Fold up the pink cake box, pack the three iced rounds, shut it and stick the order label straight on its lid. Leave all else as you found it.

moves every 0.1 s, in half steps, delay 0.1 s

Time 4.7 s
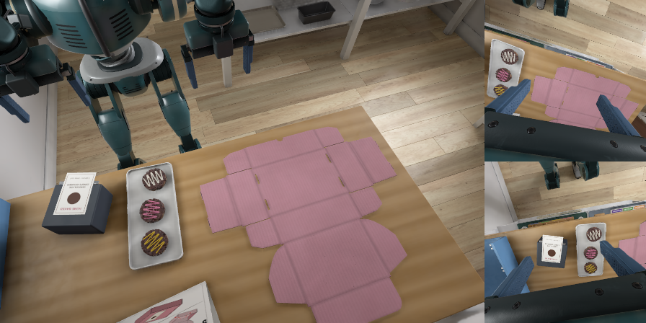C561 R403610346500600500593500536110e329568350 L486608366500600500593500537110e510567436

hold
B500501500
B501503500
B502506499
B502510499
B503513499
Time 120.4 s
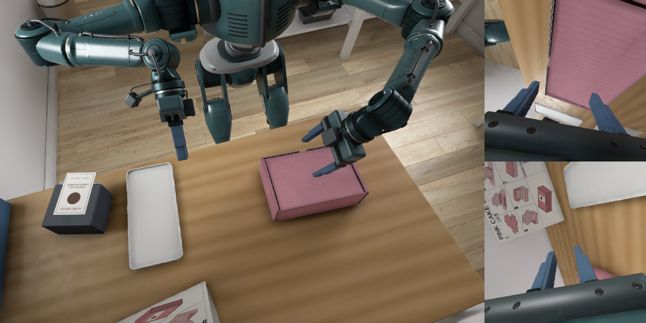C561 R463631330517562424486578561030e382605393 L541646338451587502522515403079e605599402

R381514517496510499500 L607476484490502482460
R378516522496510499500e477534644 L605476484490502482500
R379518530496510499500e492534647 L598476484490502484500
R383524541494510500500e509530652 L564488490494500489500
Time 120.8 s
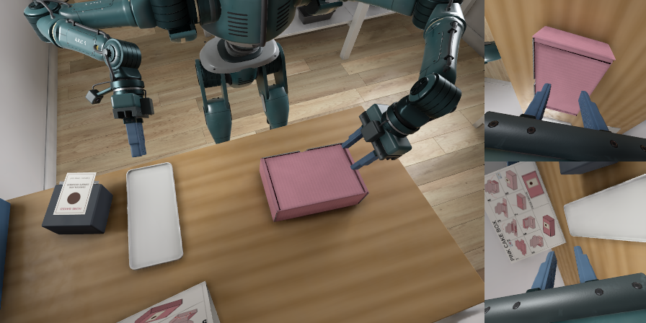C561 R438634333512559421491580559030e372611423 L563641334462592496521505402043e610594407

R388528550494510500500e522522653 L525496498496500495500
R392530555496510499500e535510642 L502500499
R393530557496510499500e547498626
R395530556496510499500e550490612
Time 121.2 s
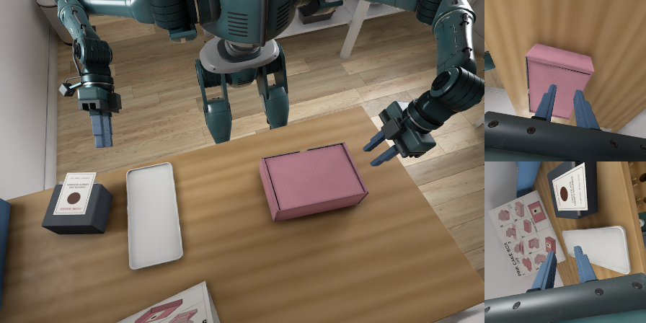C561 R414639343507556417495583556030e377616455 L572639333467594493521500402030e612592409

R400530554496510501500
R436518535496506501500
hold
hold
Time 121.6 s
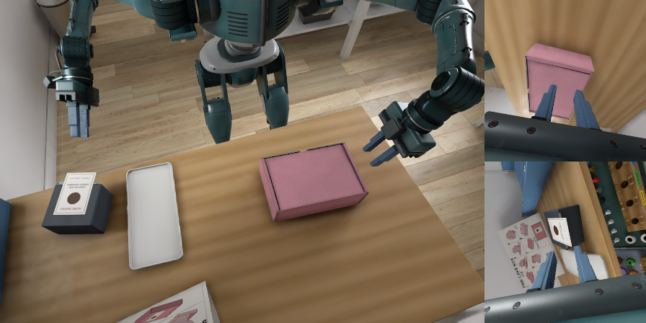C561 R395645353502553415499585553030e386613474 L572639333467594493521500402030e612592409

hold
hold
R500500500
R499512492494500500500
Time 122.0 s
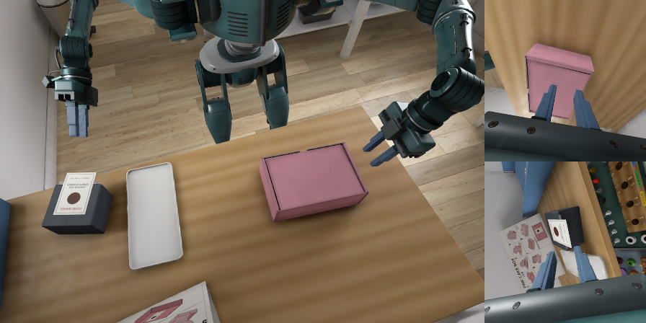C561 R395645353502553415499585553030e386612474 L572639333467594493521500402030e612592409

R498534477481500500500e501542496
R499548466472500499500e502562489
R499550462470498500500e505574485
R502542457477498500500
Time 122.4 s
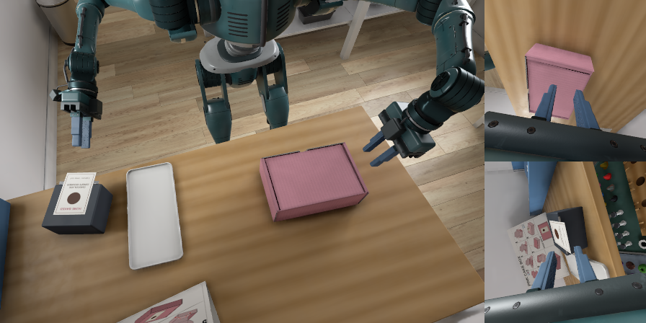C561 R395652347502540408499592540030e386620473 L572639333467594493521500402030e612593409

R502532451487500500500
R502520451494500500500
R501510460
R500506470
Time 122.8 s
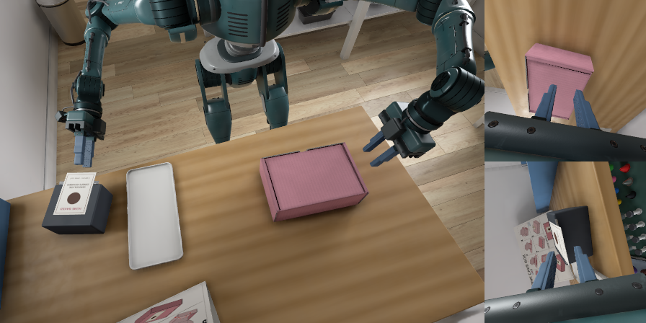C561 R395657337503530405499595530030e386635465 L572639333467594493521500402030e612593409

R501504472
R501504478
R500500489
R499500498
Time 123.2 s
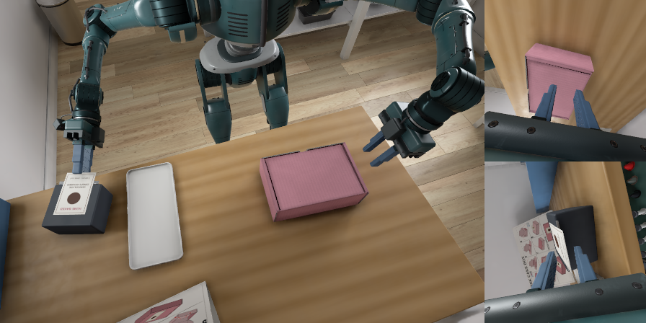C561 R395658332503531405499595531030e384638459 L572639333467594493521500402030e612593409

hold
R500500500500500500470
hold
R500500500
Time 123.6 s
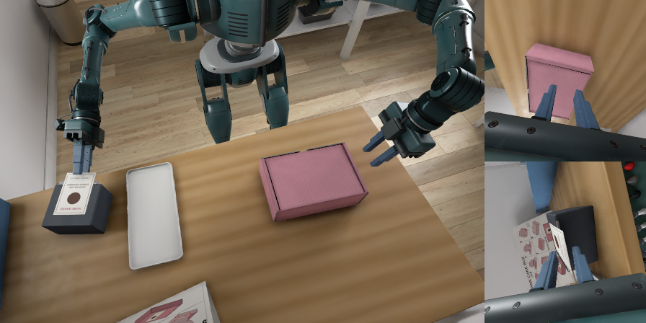C561 R395658332503531405499595531021e384638459 L572639333467594493521500402030e612593409

hold
hold
hold
hold
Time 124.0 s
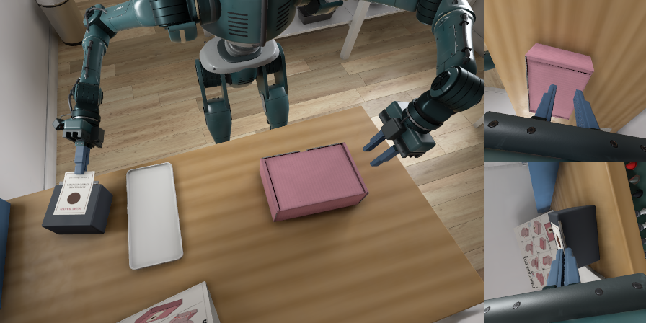C561 R395657332503529404500596529001e384638459 L572639333467594493521500402030e612593409

hold
hold
R500510500
R499496503507500502500
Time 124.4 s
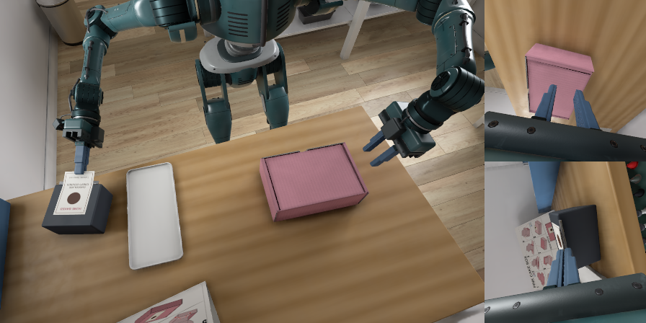C561 R395657332503529404500596529001e385639459 L572639333467594493521500402030e612593409

R500468506e485466501
R498444511507500502500e482450504
R500432517509498501500e482442509
R500432517509500501500
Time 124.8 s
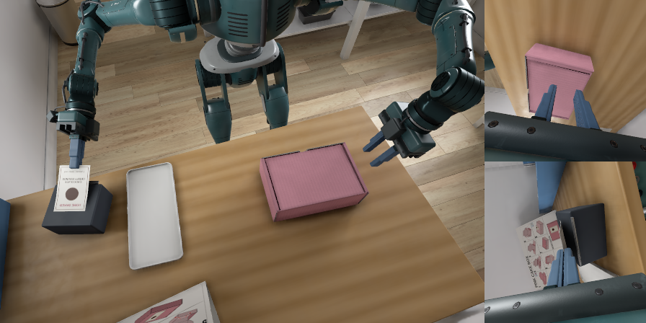C561 R395649334502533406500594533000e383633460 L572639333467594493521500402030e612593409

R500436519509500501500
R499436522506500500500
R500436523506500500500e498452513
R500448517506500500500e500470511
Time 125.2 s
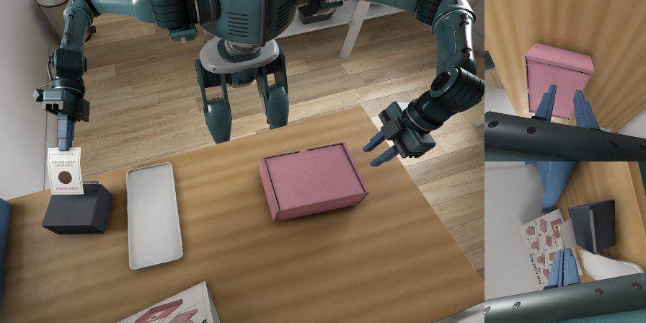C561 R395636338503539408499592539000e380621462 L572639333467594493521500402030e612593409

R501474508
hold
hold
hold
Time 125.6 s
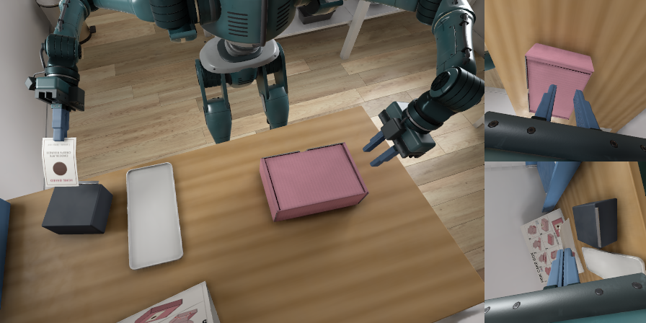C561 R395631340503541409499591541000e380617463 L572639333467594493521500402030e612592409

R548502479498498501500
R597502457497496499500e474532426
R621502447496494499500e472532396
R617500448496494499500e474512384
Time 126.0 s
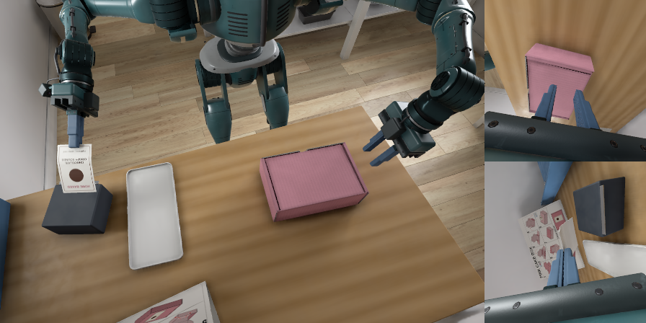C561 R408631334505540408498592540000e378620456 L572639333467594493521500402030e612592409

R620500449e477494368
R620502449498494501500e487476356
R621500451496494499500
R619502454497494499500
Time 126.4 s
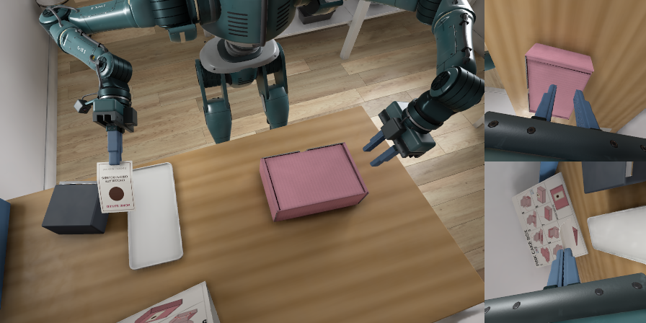C561 R433631324508538408496593538000e373620429 L572639333467594493521500402030e612592409

R623502463497494499500
R627504474497494499500
R628506497496494499500
R627506517496494499500e585446375
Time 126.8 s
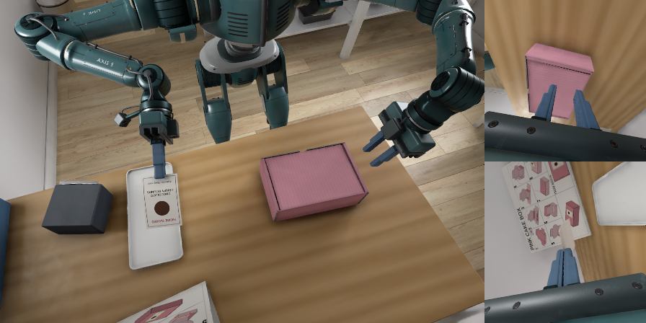C561 R458632317512536407496593536000e380605397 L572639333467594493521500402030e612592409

R625508536497492499500e602454386
R622508546497494499500e611464393
R618510552497494499500e625478403
R620510553497494499500e641488412
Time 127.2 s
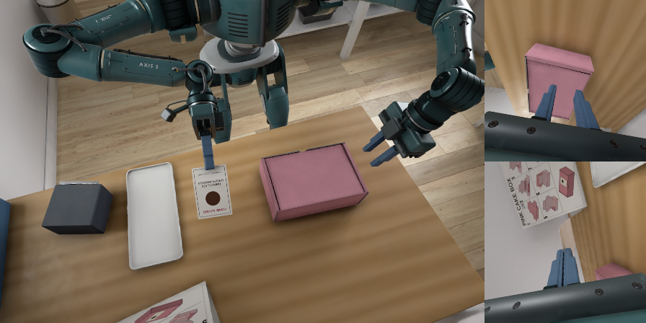C561 R484634325516534407495594533000e400596372 L572639333467594493521500402030e612593409

R621512555497494499500e645498425
R619512554498494501500e650508445
R617512554498494501500e645512461
R609510551497494499500e634516478
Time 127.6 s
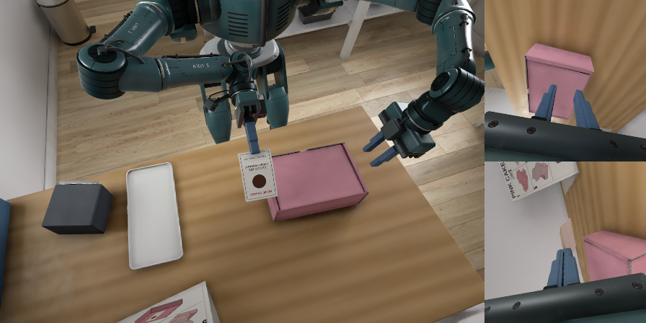C561 R509636336519532407493595531000e431595356 L572639333467594493521500402030e612593409

R571506534
hold
R500500500500498500500
hold
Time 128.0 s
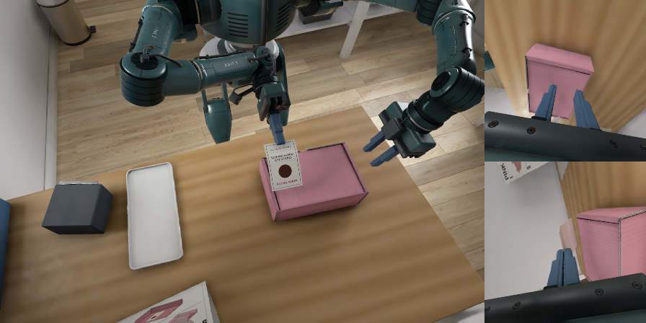C561 R521638342521531407493595530000e450597353 L572639333467594493521500402030e612593409

R506500498 L496502499
R538506493 L464510489
R572514487500502500500 L430518476
R582528486 L413522469500502500500e449502457
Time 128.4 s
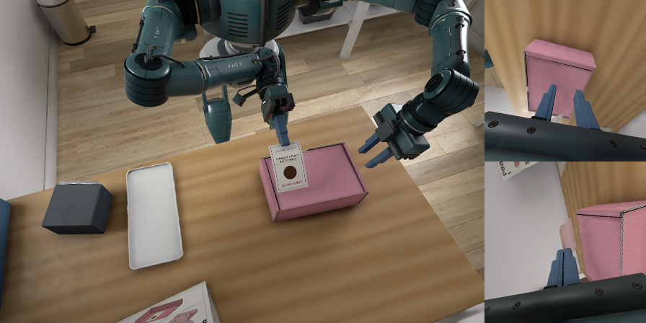C561 R526638341522531407493595530000e452598353 L567640331467594493521500402030e611593408

R572538487500502500500 L411522470500502500500
R541540496 L413522471500502500500
R515538505 L413528471500502500500
R499534509e511518502 L424544476
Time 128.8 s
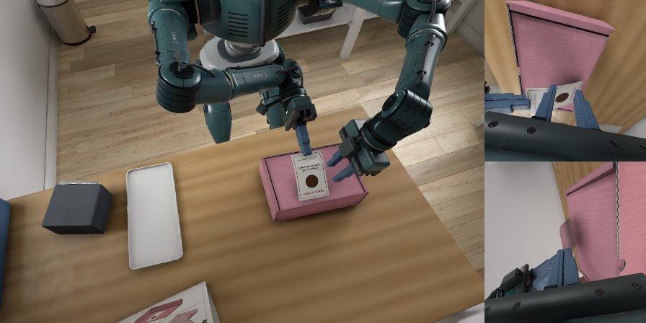C561 R538646339520531407494595530000e465604354 L548645325466594494520501402030e599595399

R496534512e509514501 L439560483
R498534511 L468560492
R498532511500500500512 L489548498
R499516509 L500528500
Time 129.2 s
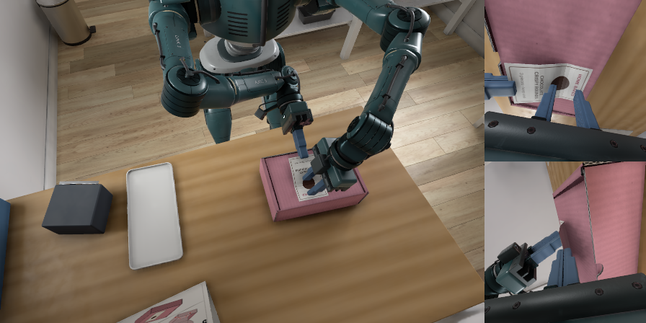C561 R537653342520532407493595531000e468607355 L537656322466594494520501402030e590600393

R499494509
R495488521
R493486534 L502508499
R491484541 L503490501
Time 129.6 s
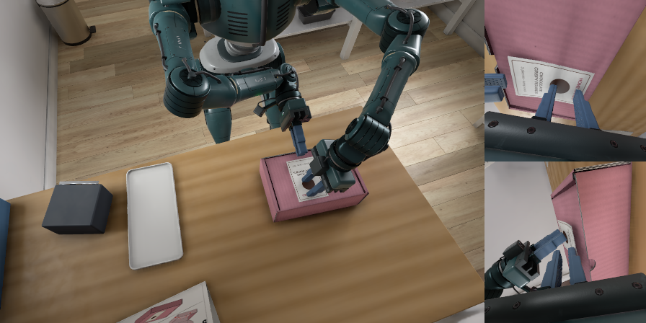C561 R536652346521531407494595530012e469609355 L537658322466594493520500402029e590602393

R485482535503500501500 L500470506e504476505
R457480511514500504500e459478491 L492468543e535466522
R428476481527500505540 L484486580e559472534
R411474464534502507540 L487518566
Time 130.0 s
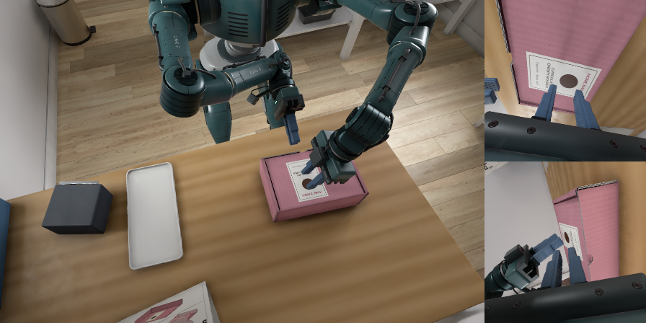C561 R530648350520537409492593537012e467607354 L536653328466594494520500402030e593598395

R406474461534502507540 L495540529
R408476461534500507540 L498536507
R408474462534500507540 L500510500
R406474463536500506538 L500484500
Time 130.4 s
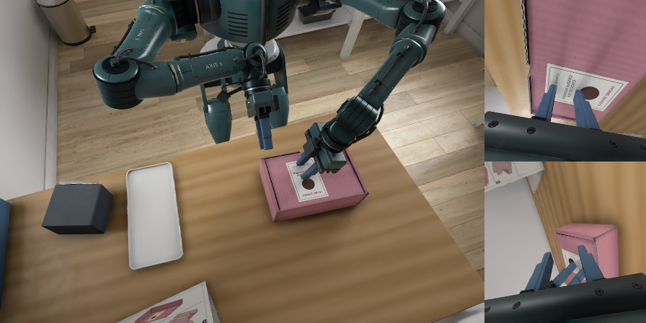C561 R510643342517560422487580559047e437600354 L535658334466594493520500402030e599598398

R413476465534500507500e390478548 L504458501502500499540
R445482477521500505500 L523432500500500500540
R481492494507500502500 L547424502500500500540e523464522
L574436506500500500540e537470532
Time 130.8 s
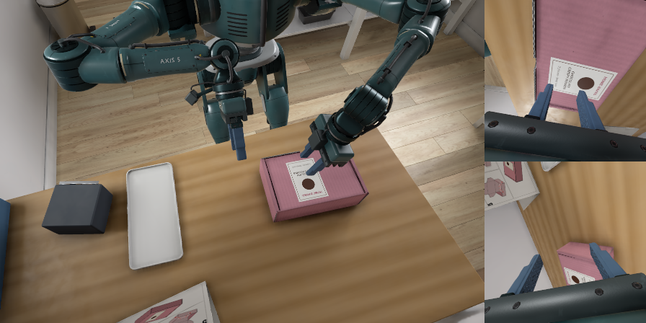C561 R496639337515574435484567573080e414596362 L538648334467594494520500402045e600595399

L592454508e545482537
R500502500 L601462511e549492542
L595466511e541494537
L558478507e523496522
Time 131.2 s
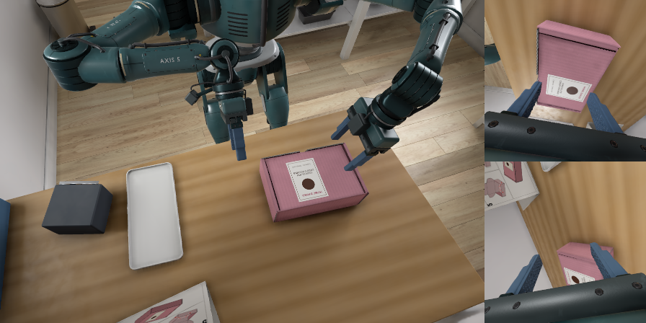C561 R496639337515574435484567573080e414596362 L558638336467594493520500402080e608591406

L520492503e506496506
L502500499
hold
hold
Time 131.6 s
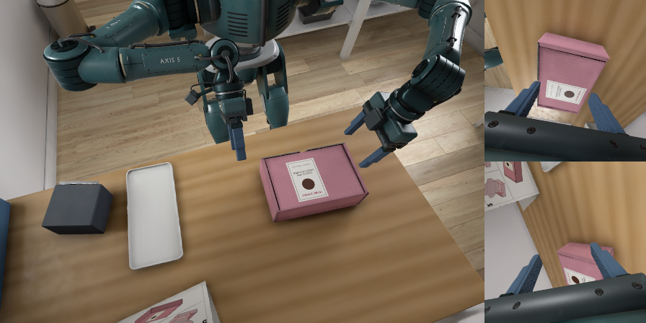C561 R496639337515574435484567573080e414596362 L563636337467594493520500402080e611590409

hold
hold
hold
hold
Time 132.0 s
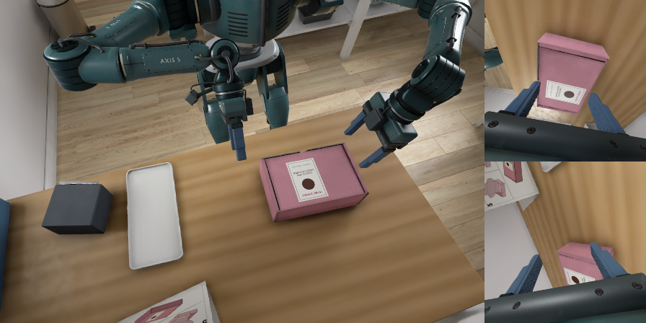C561 R496639337515574435484567573080e414596362 L563636337467594493520500402080e611590409

hold
hold
hold
hold
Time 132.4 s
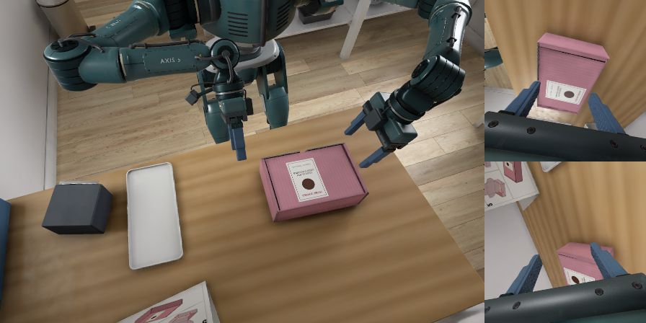C561 R496639337515574435484567573080e414596362 L563636337467594493520500402080e611590409

done
